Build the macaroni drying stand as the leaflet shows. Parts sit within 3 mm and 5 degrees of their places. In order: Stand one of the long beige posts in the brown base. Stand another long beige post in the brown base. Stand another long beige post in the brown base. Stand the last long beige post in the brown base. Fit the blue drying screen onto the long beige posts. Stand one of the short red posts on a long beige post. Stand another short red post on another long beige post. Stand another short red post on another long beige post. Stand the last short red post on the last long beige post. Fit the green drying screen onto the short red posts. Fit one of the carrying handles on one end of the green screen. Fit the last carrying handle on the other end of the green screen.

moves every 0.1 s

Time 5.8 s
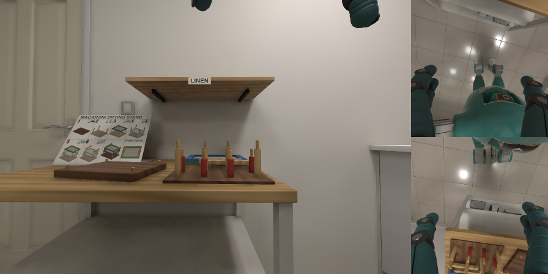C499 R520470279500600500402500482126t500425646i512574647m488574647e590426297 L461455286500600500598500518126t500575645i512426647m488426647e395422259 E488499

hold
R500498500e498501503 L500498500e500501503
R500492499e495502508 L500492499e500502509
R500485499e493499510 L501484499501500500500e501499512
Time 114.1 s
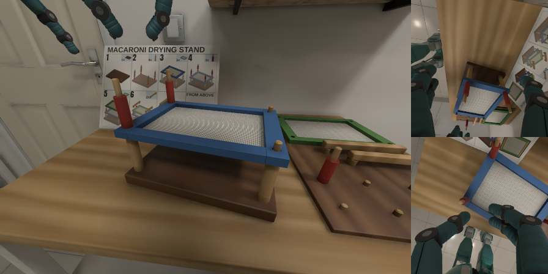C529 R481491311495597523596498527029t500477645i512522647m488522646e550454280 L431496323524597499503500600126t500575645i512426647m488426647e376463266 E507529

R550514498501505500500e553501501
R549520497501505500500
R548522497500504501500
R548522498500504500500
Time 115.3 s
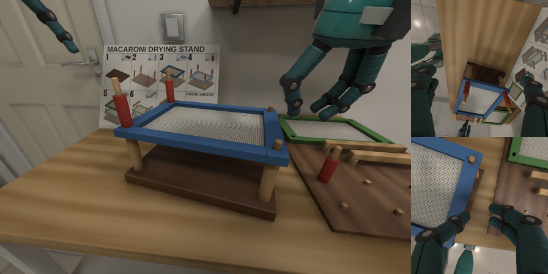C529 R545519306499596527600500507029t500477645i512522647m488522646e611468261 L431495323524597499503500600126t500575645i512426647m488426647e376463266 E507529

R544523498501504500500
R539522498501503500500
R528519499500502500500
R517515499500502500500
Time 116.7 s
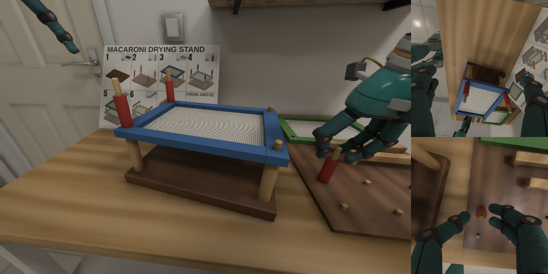C529 R561538306500596527600500502029t500477645i512522647m488522646e622479247 L431495323524597499503500600126t500575645i512426647m488426647e376463266 E507529

R500517500
R500509500
hold
hold
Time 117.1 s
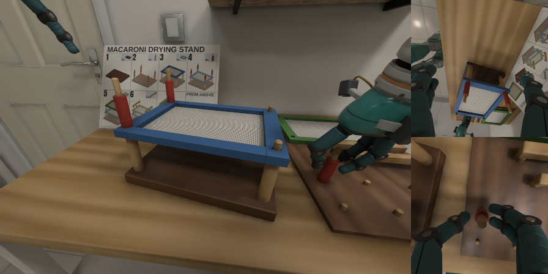C529 R561545306500596528600500502029t500477645i512522647m488522646e621481247 L431495323524597499503500600126t500575645i512426647m488426647e376463266 E507529

hold
Rt500504500i500494499m500496500
hold
Rt500504500m500496500
Rt500504500i500495500m500496500
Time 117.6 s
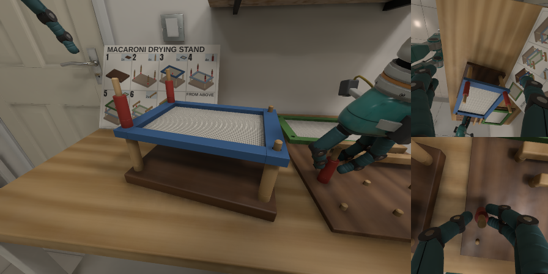C529 R561544306500596528600500502020t500481645i512517646m488519646e621481247 L431495323524597499503500600126t500575645i512426647m488426647e376463266 E507529

Rt500504500i500496500m500496500
Rt500504500i500496500m500496500
Rt500504500i500495500m500496500
Rt500499500i500495500m500499500
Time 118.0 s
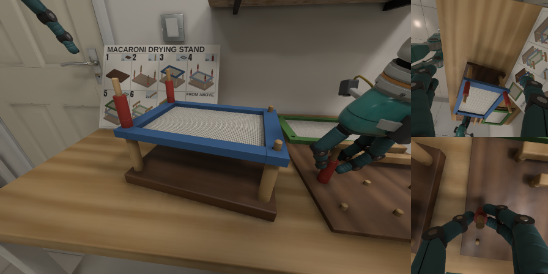C529 R561544306500596528600500502013t500484646i512513647m488515647e621481247 L431495323524597499503500600126t500575645i512426647m488426647e376463266 E507529

Rt500502499i500499499
Rt500504498i500498498m500498499
R500497500i500500499
R500491500t500504499i500498499
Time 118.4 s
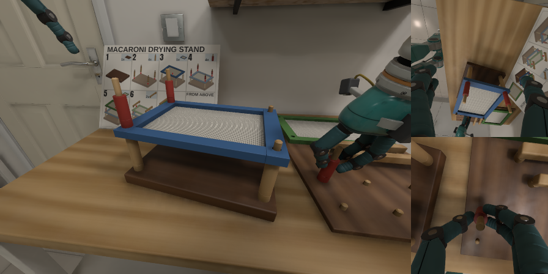C529 R561543306500596528600500502013t500485645i512513646m488515646e622481247 L431495323524597499503500600126t500575645i512426647m488426647e376463266 E507529

R499485501
R497483502
R492478507m500497499
R484472514499500500500
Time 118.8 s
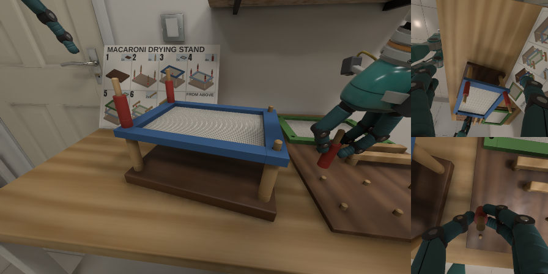C529 R559535308500596528600500502013t500485645i512513646m488515646e621478249 L431495323524597499503500600126t500575645i512426647m488426647e376463266 E507529

R479468519
R476467522499500500500
R475466523
R474466523499500500500
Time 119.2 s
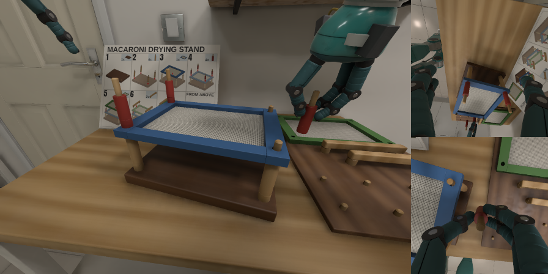C529 R548520318500597526600500502013t500485645i512513646m488515646e611473260 L431495323524597499503500600126t500575645i512426647m488426647e376463266 E507529

R475468521
R477472520
R481480517500500500500
R487489512i500497499
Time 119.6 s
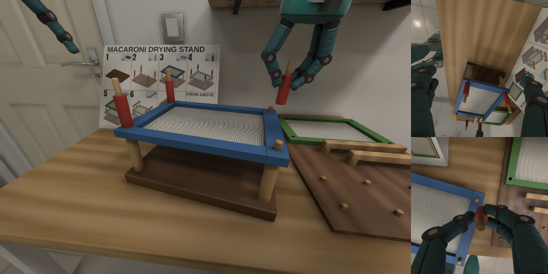C529 R539509326500597525600500502013t500485645i512513646m488515646e600467269 L431495323524597499503500600126t500575645i512426647m488426647e376463266 E507529

R492496507
R497499503
hold
hold
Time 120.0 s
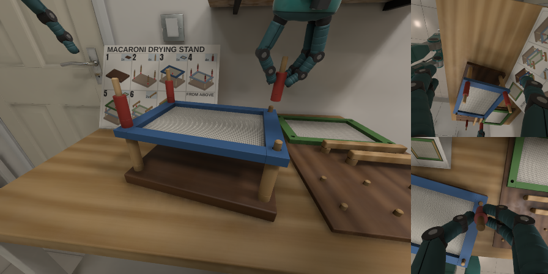C529 R538508327500597525600500502013t500485645i512513646m488515646e597466270 L431495323524597499503500600126t500575645i512426647m488426647e376463266 E507529

R501502504498500501500
R501505508497500501500
R500506508497500501500
R500505507497500501500
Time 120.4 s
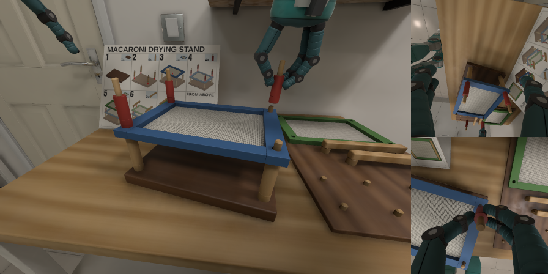C529 R538510330498598521600502502013t500485645i512513646m488515646e596467271 L431495323524597499503500600126t500575645i512426647m488426647e376463266 E507529

R500505504
R500506502
R500507501
R500508500
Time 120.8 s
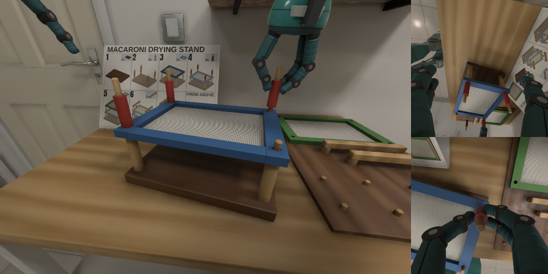C529 R538513331498598521600502502013t500485645i512513646m488515646e595468272 L431495323524597499503500600126t500575645i512426647m488426647e376463266 E507529

R500509500
R500509500
R500505500
R500502500
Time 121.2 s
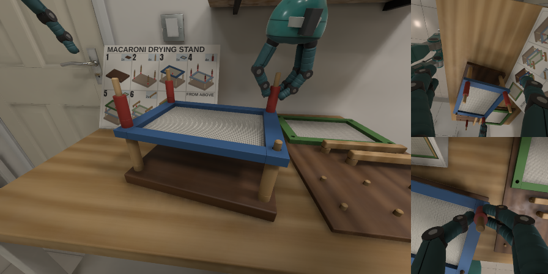C529 R538516331498598521600502502012t500485645i512513646m488515646e595470271 L431495323524597499503500600126t500575645i512426647m488426647e376463266 E507529

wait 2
Ri500498500
Rt500501500i500499500m500499500
Rt500499500i500501500m500501500
Rt500498500i500502500m500502500
Rt500496500i500504500m500504500
Rt500496500i500505500m500505500
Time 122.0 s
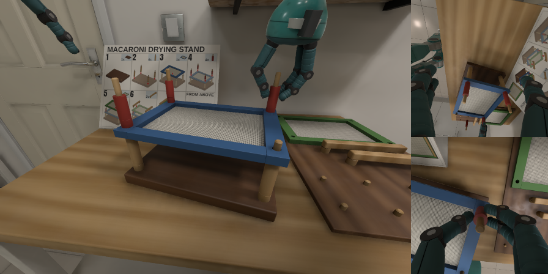C529 R538516331498598521600502502018t500482645i512515646m488517646e595470271 L431495323524597499503500600126t500575645i512426647m488426647e376463266 E507529

Rt500495500i500506500m500505500
Rt500496500i500505500
Ri500504500
hold
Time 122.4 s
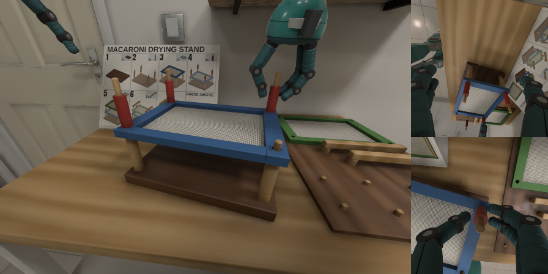C529 R538516331498598521600502502027t500478645i512521646m488521646e595470271 L431495323524597499503500600126t500575645i512426647m488426647e376463266 E507529

R500498500
R500489500
R501480497
R505482483
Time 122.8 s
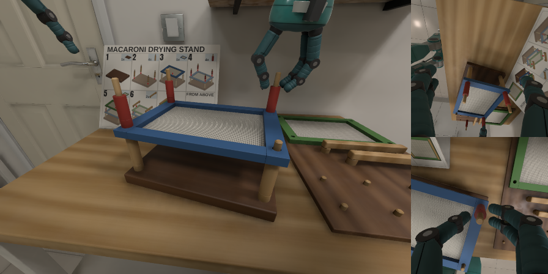C529 R539510330498598521600502502028t500477645i512522646m488522646e595468271 L431495323524597499503500600126t500575645i512426647m488426647e376463266 E507529

R510491467
R518499459500502500500
R525502458500503500500
R534501466500505500500
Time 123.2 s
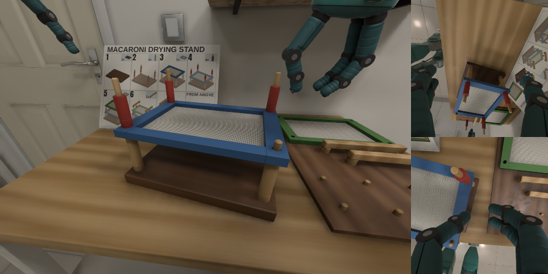C529 R547510312499598522600502499028t500477645i512522646m488522646e608467263 L431495323524597499503500600126t500575645i512426647m488426647e376463266 E507529

R542497475501506500500
R547496483501507499500
R549496487501507499500
R549500490501507499500
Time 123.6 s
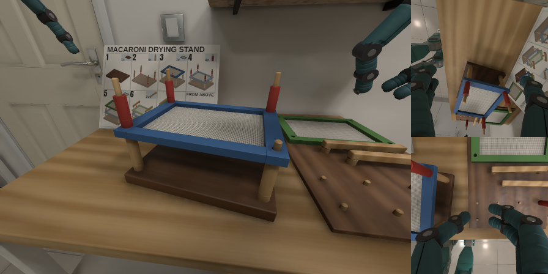C529 R568508304502597524599501488028t500477645i512522646m488522646e622464247 L431495323524597499503500600126t500575645i512426647m488426647e376463266 E507529

R549505491501506499500
R549511491501505499500e521491460
R549514491501504499500
R548517491501504500500
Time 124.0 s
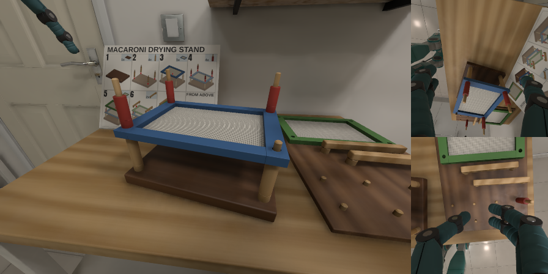C529 R589514300505597525598500481028t500477645i512522646m488522646e632461230 L431495323524597499503500600126t500575645i512426647m488426647e376463266 E507529

R547520491501504500500
R546521493501503499500
R545522494500503499500
R542522495500503499500
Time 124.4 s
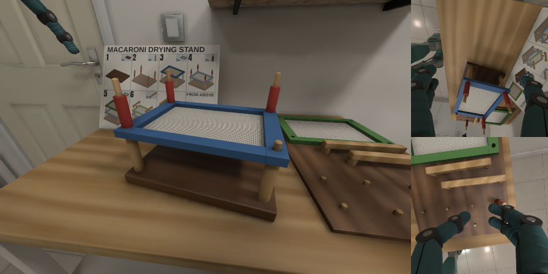C529 R609523297506596526597500476028t500477645i512522646m488522646e636459216 L431495323524597499503500600126t500575645i512426647m488426647e376463266 E507529

R537521497501503499500
R527517499501503500500
R518511500
R509506500
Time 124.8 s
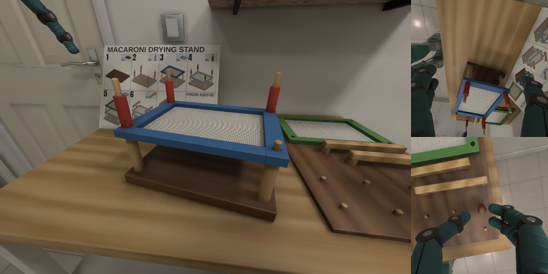C529 R620529296507596526596500473028t500477645i512522646m488522646e636459212 L431495323524597499503500600126t500575645i512426647m488426647e376463266 E507529

hold
hold
hold
R499509501
R499519502
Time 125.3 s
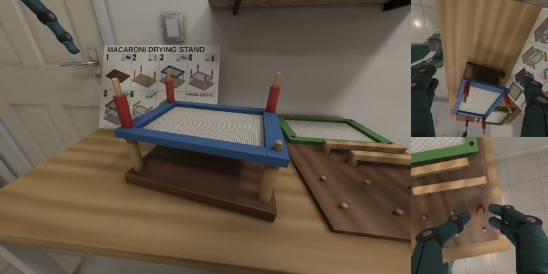C529 R620531297507596526596500473028t500477645i512522646m488522646e636459212 L431495323524597499503500600126t500575645i512426647m488426647e376463266 E507529

R500527502
R500529501
R499526499
R500517499
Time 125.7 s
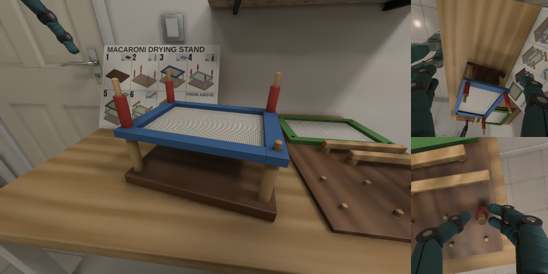C529 R620541297507596526596500473028t500477645i512522646m488522646e637465214 L431495323524597499503500600126t500575645i512426647m488426647e376463266 E507529

R500509500
hold
R500500500
hold
Rt500504500i500496500m500497500
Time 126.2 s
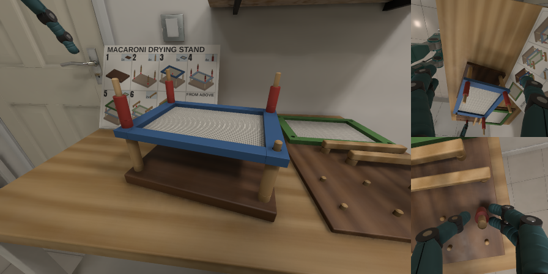C529 R620545297507596526596500473028t500477645i512522646m488522646e637466214 L431495323524597499503500600126t500575645i512426647m488426647e376463266 E507529

Rt500505500m500496500
Ri500496500
Rt500505500i500495500m500496500
Rt500505500m500496500
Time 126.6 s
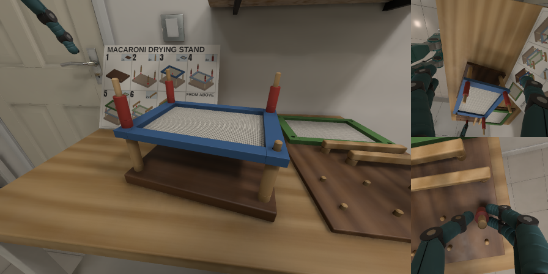C529 R620545297507596526596500473017t500483645i512517646m488517646e637466214 L431495323524597499503500600126t500575645i512426647m488426647e376463266 E507529

Rt500505500i500495500m500496500
Rt500505500i500495500m500496500
Rt500501500i500499500m500499500
Rt500504498i500497499m500498499
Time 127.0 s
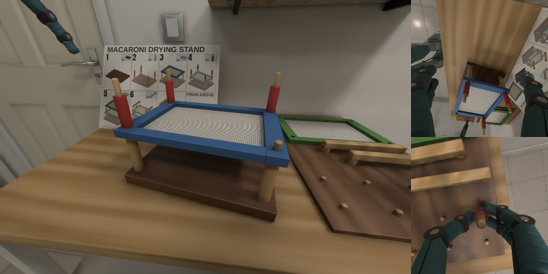C529 R620545297507596526596500473013t500485646i512515647m488515647e637466214 L431495323524597499503500600126t500575645i512426647m488426647e376463266 E507529

Ri500497498
R500499500t500506498i500495498m500496499
R500494500
R498488500
